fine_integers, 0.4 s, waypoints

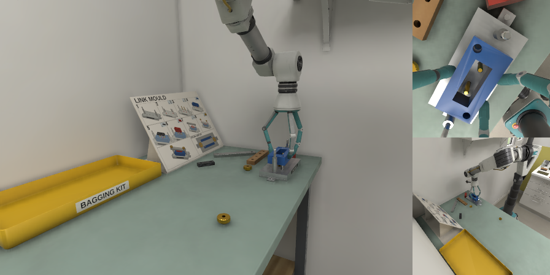R -105 -578 62, 0 0 -100, -28 96 0, 54, tips 0 -45 199, 21 17 198, -22 17 198. Base. Camera 626 -147 309, -64 -73 -22, -75 66 -4
-10496,-57756,6150,-4361,31065,49,5432,0,-4544,19887,2126,1746,19773,-2156,1745,19760,0,0,0

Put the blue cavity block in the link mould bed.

-10512,-57811,4987,-4345,31077,6,3916,0,-2100,19484,1877,-93,19463,-2153,144,19560,-6,3,0
